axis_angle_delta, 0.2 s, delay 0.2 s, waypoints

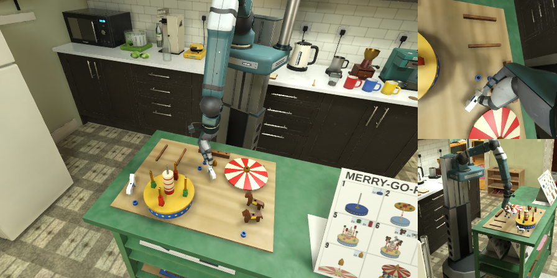R 492 166 959, 27 50 -82, -44 -70 -57, 7, tips 15 31 124, 16 61 125, 7 44 70. Base. Camera 1016 508 1543, -67 -44 -60, -58 81 5

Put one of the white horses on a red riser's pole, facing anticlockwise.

position: 0.3 -0.2 1.7; gripper: 0.0; thumb: 0.1 1.2 -0.3; index: 0.2 -1.1 -0.4; middle: 0.0 0.0 -0.4
base: 0.1 0.0 0.0
